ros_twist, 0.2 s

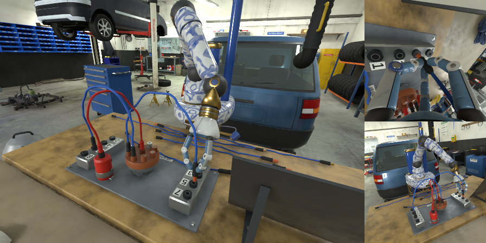R 586 201 118, 51 0 -86, 82 -31 49, 11, tips 0 -12 144, 13 6 145, -14 6 145. Base. Camera 965 318 432, -84 -37 -39, -42 91 3

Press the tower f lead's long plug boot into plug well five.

twist: {linear: {x: 0.000, y: 0.000, z: 0.000}, angular: {x: 0.00, y: 0.00, z: 0.00}}
gripper: {position: 0.001}
thumb: {thumb_x: 0.000, thumb_y: 0.000, thumb_z: 0.000}
index: {index_x: 0.000, index_y: 0.000, index_z: 0.000}
middle: {middle_x: 0.000, middle_y: 0.000, middle_z: 0.000}
cmd_vel: {linear: {x: 0.000, y: 0.000}, angular: {z: 0.00}}
